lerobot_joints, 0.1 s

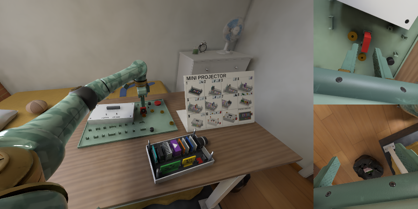R joints 65 85 -35 115 146 -136 47, 401 -442 981, 0 0 -100, -56 83 0, 110. L joints 86 50 -61 62 115 -122 8, 600 453 888, 0 0 -100, 67 74 0, 30. Torso joints 234. Base. Head 36 35. Camera 183 51 1284, 66 47 -58, 58 -81 0
{"right_j1.pos": 65.0, "right_j2.pos": 85.0, "right_j3.pos": -35.3, "right_j4.pos": 115.1, "right_j5.pos": 146.1, "right_j6.pos": -136.3, "right_j7.pos": 46.7, "right_grip.pos": 100, "left_j1.pos": 85.8, "left_j2.pos": 50.4, "left_j3.pos": -61.3, "left_j4.pos": 62.1, "left_j5.pos": 115.2, "left_j6.pos": -121.7, "left_j7.pos": 7.5, "left_grip.pos": 28, "t1.pos": 233.8, "forward.pos": 0.0, "left.pos": 0.0, "turn_left.pos": 0.0, "pan.pos": 35.5, "tilt.pos": 35.4}

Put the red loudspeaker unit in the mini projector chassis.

{"right_j1.pos": 65.0, "right_j2.pos": 85.1, "right_j3.pos": -35.2, "right_j4.pos": 115.1, "right_j5.pos": 146.0, "right_j6.pos": -136.2, "right_j7.pos": 46.6, "right_grip.pos": 100, "left_j1.pos": 82.4, "left_j2.pos": 49.8, "left_j3.pos": -60.6, "left_j4.pos": 61.5, "left_j5.pos": 111.6, "left_j6.pos": -117.0, "left_j7.pos": 4.4, "left_grip.pos": 28, "t1.pos": 233.7, "forward.pos": 0.0, "left.pos": 0.0, "turn_left.pos": 0.0, "pan.pos": 35.5, "tilt.pos": 35.4}
